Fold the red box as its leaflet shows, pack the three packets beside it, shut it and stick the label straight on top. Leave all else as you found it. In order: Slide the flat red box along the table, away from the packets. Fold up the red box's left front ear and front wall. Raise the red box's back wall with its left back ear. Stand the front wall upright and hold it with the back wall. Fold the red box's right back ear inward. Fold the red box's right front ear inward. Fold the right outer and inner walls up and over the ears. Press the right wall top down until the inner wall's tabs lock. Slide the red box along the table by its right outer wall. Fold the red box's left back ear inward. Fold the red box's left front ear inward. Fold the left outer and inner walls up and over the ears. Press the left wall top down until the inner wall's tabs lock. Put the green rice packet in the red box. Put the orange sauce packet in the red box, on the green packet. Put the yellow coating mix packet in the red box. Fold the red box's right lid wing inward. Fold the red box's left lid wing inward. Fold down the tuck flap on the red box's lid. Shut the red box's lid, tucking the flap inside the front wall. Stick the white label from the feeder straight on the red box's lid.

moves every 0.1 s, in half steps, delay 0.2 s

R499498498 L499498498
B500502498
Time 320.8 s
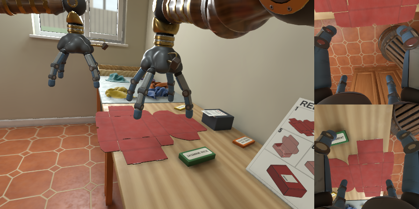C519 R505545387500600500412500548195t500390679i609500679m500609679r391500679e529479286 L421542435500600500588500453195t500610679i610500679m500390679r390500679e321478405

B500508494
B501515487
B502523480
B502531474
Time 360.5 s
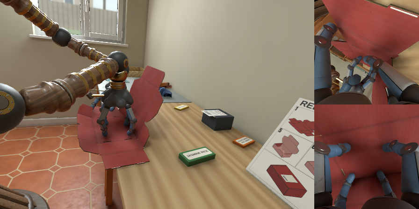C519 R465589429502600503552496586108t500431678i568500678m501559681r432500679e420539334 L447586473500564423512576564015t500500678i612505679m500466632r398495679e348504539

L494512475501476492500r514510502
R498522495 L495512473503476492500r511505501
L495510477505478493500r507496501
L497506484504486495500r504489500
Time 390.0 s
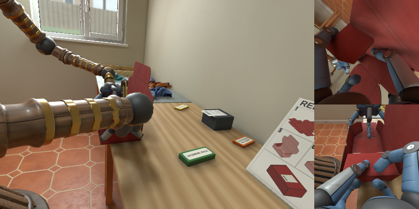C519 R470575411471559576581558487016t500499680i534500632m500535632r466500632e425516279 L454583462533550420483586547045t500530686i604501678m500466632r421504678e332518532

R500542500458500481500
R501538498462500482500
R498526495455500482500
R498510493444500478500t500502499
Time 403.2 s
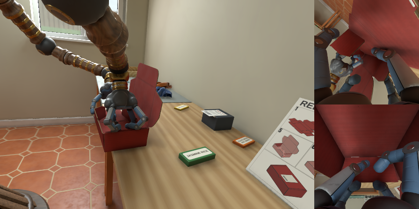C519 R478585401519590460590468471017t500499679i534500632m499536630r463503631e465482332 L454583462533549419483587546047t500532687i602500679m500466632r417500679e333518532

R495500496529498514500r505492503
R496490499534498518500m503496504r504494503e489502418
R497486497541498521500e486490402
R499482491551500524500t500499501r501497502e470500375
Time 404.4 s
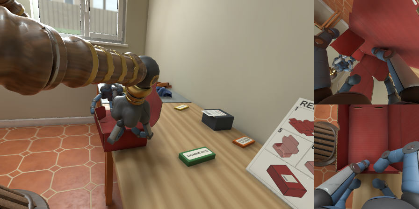C519 R478580399476583550589540477015t500500679i534500632m500534632r466500632e439499278 L455583461533550420483587547047t500532687i602500679m500466632r417500679e332518533

R496530505484500490500
R494526504473500486500
R497518503473500486500e542466532
Rt500502499
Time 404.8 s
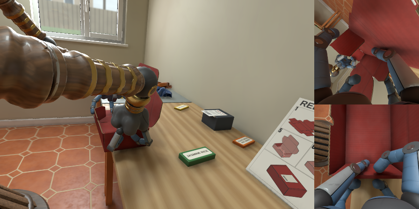C519 R478586400481589541591532473016t500499679i534500632m500534632r466500632e442499282 L455583462533550420483587547047t500532687i602500679m500466632r417500679e333518532

hold
hold
hold
Rt500503499
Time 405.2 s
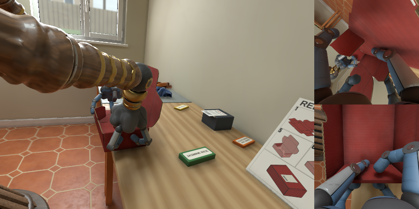C519 R478587400483592535592527471016t500499679i534500632m500534632r466500632e445496284 L455583462533550420483587547047t500532687i602500679m500466632r417500679e333518532

R498498499492502497500
R499498497478502490500t500503498
R501498496469500485500t500504498
R502498494466500484500t500504497
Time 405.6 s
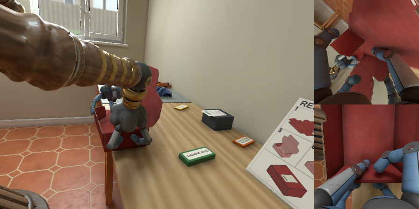C519 R478587399488596525593520468016t500499679i534500632m500535632r465500633e448493287 L455583461533550420483587547047t500532686i602500679m500466632r417500679e333518532

R503496492464500483500t500503498e549458564
R503496492464500483500r501499499e549458572
R503498492463500485500t500506496r502499498
R503498492461500484500t500508495m502498499r503498497
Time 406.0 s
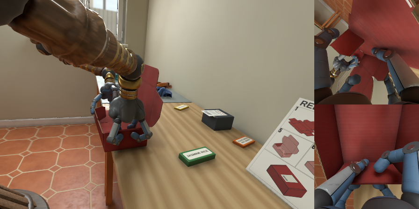C519 R479587397500600500594500465021t500495681i534500632m498536633r463501634e457485298 L455583461533549419483587546046t500532686i602500679m500466632r417500679e333518532

R502498494469500485500t500509495m503497498r504498497
R499500496482500491500t500508496
Rt500512494r505497495
Rt500510495m505496496r506496495
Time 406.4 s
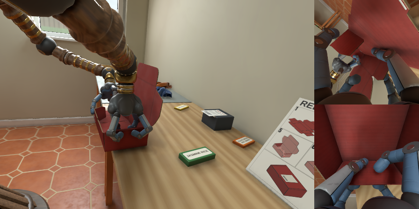C519 R480587396508598485593487466024t500493682i534500632m497537634r462502635e462481310 L455583461533549419483587546046t500532686i602500679m500466632r417500679e333518532

Rt500512494m505495495r506496494
R499506496501498503500t500513493r507496493
R500512494516496510500t500514492m506495494r507495493
R499516496526494516500t500516491m506495494r508495493e477520450
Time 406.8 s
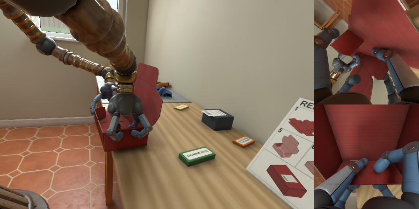C519 R480587396507599487593489466023t500494682i534500632m497536634r462502635e462482308 L455583461533549419483587546046t500532686i602500679m500466632r417500679e332518532

R498512499530496517500t500516491m506495495r508496493
R497506501523498512500t500515491m505495496
R497504501511500506500t500514492
Rt500513492
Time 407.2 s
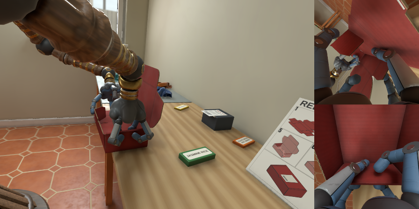C519 R480589397494599509594509468015t500500679i534500632m503535629r468499630e455487295 L455583461533550420483587547047t500532687i602500679m500466632r417500679e332518532

R499502504r503498497
Rm501496499r502498498
R497496501508500503500
R497480501530500513500m500496500
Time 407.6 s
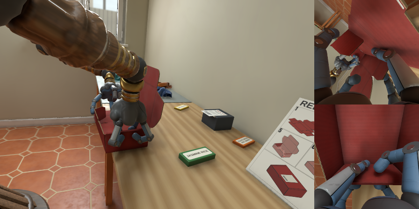C519 R480589397493599511594510468014t500501678i534500632m503534629r468500630e455487295 L455583461532550419483587547046t500532686i602500679m500466632r417500679e333518532

R498466499535500515500r501498500e462520444
R501458496521500507500t500507495m499498502r500499500
R500464500495500496500m497502503r497501503
R497478508466500484500t500503498m497503503r497502503
